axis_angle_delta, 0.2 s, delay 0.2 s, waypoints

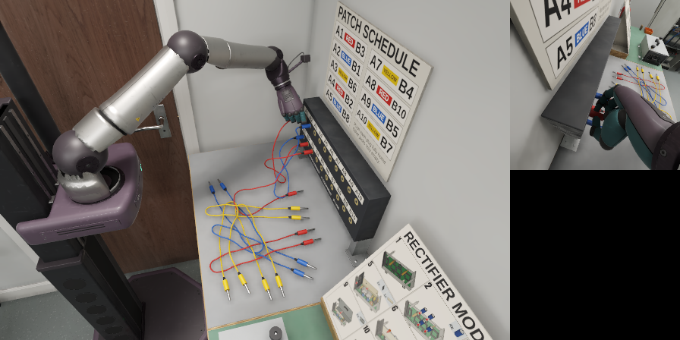R 703 228 197, 40 10 -91, -4 -99 -12, 0, tips 14 38 106, 18 59 109, 7 45 63, -10 43 56, -22 41 51. Base. Camera 346 -642 836, 15 71 -69, 98 -22 -1

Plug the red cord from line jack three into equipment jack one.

position: -0.5 0.1 1.5; rotation: 1.00 -0.06 0.02 1.3; gripper: 0.8; thumb: 0.1 -0.7 0.0; index: -0.1 0.6 -0.1; middle: 0.0 -0.1 0.3; ring: 0.1 -0.1 0.1; little: 0.0 -0.1 0.1
base: 0.0 0.0 0.0
